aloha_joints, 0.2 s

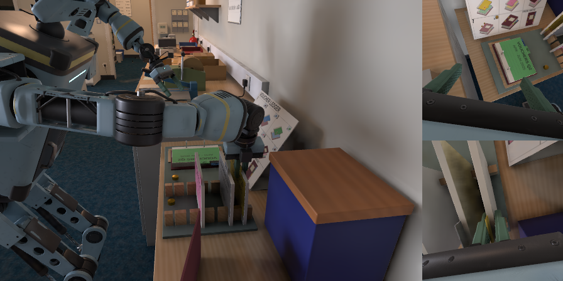R joints 113 24 -98 60 -79 74 -56, 641 -171 139, 0 18 -98, 100 0 0, 10. L joints 19 132 -19 128 -26 7 -45, 457 373 265, 56 -32 -76, -50 -86 0, 110. Torso joints 408. Base. Camera 445 -911 591, 13 90 -41, 99 -14 1
[0.326, 2.310, -0.333, 2.232, -0.446, 0.124, -0.784, 1.00, 1.972, 0.421, -1.714, 1.045, -1.386, 1.296, -0.983, 0.09, 0.408, 0.000, 0.000, 0.000]

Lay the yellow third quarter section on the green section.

[0.325, 2.310, -0.333, 2.232, -0.446, 0.125, -0.784, 1.00, 1.972, 0.420, -1.713, 1.042, -1.385, 1.296, -0.985, 0.00, 0.408, 0.000, 0.000, 0.000]
